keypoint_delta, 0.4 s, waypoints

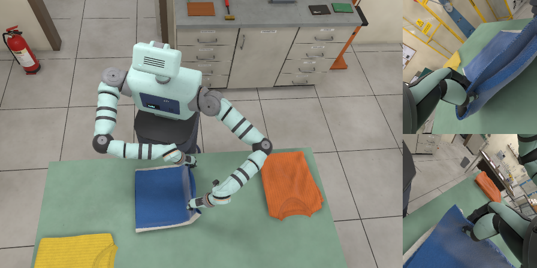R 17 1361 583, -5 100 0, 100 5 7, 1, tips 14 36 102, 18 49 105, 3 50 106. L 47 1361 373, -7 100 -2, 98 8 17, 1, tips 14 -34 103, 18 -48 105, 4 -47 105. Base. Camera 2289, 5 87 49, 100 -6 0

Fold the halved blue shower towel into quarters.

R431472490529503504520499503t504530482i498474486m501486493 L429471490521499502530503504t504467479i498525487m500512494 B500500500
